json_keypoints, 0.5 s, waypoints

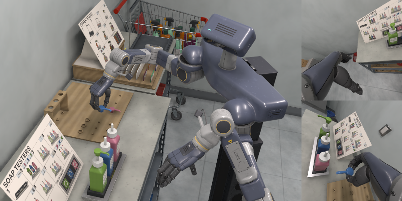R 478 -248 245, 0 0 -100, 90 44 -1, 21, tips 15 28 124, 23 64 125, 6 64 125, -10 43 56, -22 42 51. L 349 350 381, 0 0 -100, -100 0 0, 96, tips 15 12 123, 21 -106 124, 4 -106 125, -13 -107 122, -28 -104 102. Base. Camera 745 1159 1286, -27 -77 -57, -95 29 6
{"right": {"points": [478.2, -248.0, 365.5, 459.2, -257.5, 245.6, 496.3, -239.5, 245.4], "thumb": [15.1, 27.9, 124.3], "index": [23.3, 64.5, 125.2], "middle": [5.7, 63.7, 125.3], "ring": [-10.1, 42.6, 56.0], "little": [-22.0, 42.2, 51.0]}, "left": {"points": [349.3, 350.0, 500.8, 290.9, 349.8, 381.0, 406.9, 349.9, 380.7], "thumb": [15.0, 12.0, 123.1], "index": [21.1, -105.7, 124.2], "middle": [4.0, -106.2, 125.3], "ring": [-12.5, -106.9, 121.5], "little": [-28.2, -104.4, 102.2]}, "base": [0.0, 0.0, 0.000]}

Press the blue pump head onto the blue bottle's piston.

{"right": {"points": [497.0, -112.6, 397.3, 484.6, -118.4, 277.4, 508.6, -106.7, 277.3], "thumb": [15.1, 46.9, 118.3], "index": [22.0, 55.6, 122.5], "middle": [5.5, 53.0, 121.4], "ring": [-10.6, 42.1, 56.5], "little": [-21.7, 42.2, 51.1]}, "left": {"points": [349.2, 350.8, 500.9, 290.9, 350.6, 381.0, 406.9, 350.6, 380.7]}, "base": [0.1, 0.0, 0.000]}
